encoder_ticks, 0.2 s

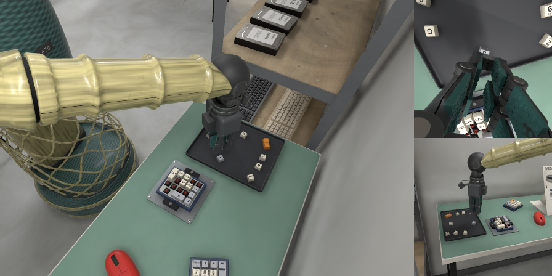R joints 115 24 57 92 114 69 7, 800 -47 94, 1 1 -100, 76 -65 0, 14. Torso joints 540. Camera 905 -425 658, -21 55 -81, 92 39 3
3362,2325,2701,3091,3343,2834,2126,14,540

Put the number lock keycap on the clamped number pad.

3364,2387,2704,3121,3322,2854,1957,0,540
